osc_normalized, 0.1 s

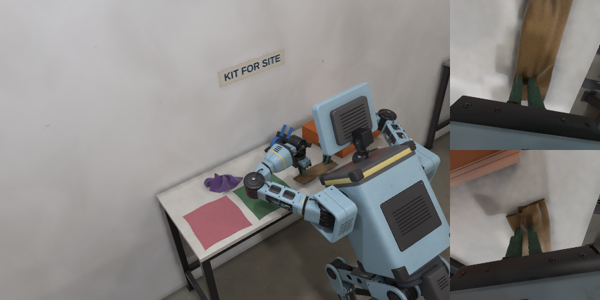R 460 -79 25, -1 19 -98, -100 -4 0, 12. L 453 85 30, 1 -18 -98, -100 -2 0, 12. Base. Camera -668 1016 1213, 75 -34 -56, -49 -86 -13

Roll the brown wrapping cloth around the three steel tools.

[0.012, 0.000, -0.002, 0.000, 0.000, 0.000, 0.89, 0.007, -0.001, 0.001, 0.000, 0.000, 0.000, 0.90, 0.000, 0.000, 0.000]
